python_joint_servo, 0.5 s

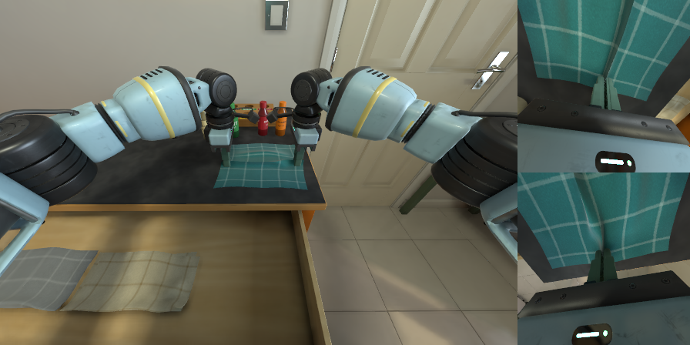R joints 130 15 -89 60 93 -95 -46, 648 -116 864, 0 0 -100, 100 2 0, 2. L joints 130 13 -89 60 93 -95 -42, 644 97 864, 0 1 -100, -100 -2 0, 2. Torso joints 281. Base. Head 0 42. Camera 234 0 1188, 74 0 -67, 0 -100 0
right.servo_j([2.266, 0.270, -1.552, 1.050, 1.629, -1.650, -0.808])
right.gripper.move(0.002)
left.servo_j([2.265, 0.230, -1.547, 1.043, 1.621, -1.659, -0.735])
left.gripper.move(0.002)
torso.move(0.281)
base.move(0.000, 0.000, 0.000)
head.move(0.002, 0.733)

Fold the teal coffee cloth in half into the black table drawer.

right.servo_j([2.261, 0.269, -1.554, 1.047, 1.628, -1.645, -0.810])
right.gripper.move(0.000)
left.servo_j([2.264, 0.230, -1.547, 1.043, 1.620, -1.658, -0.735])
left.gripper.move(0.005)
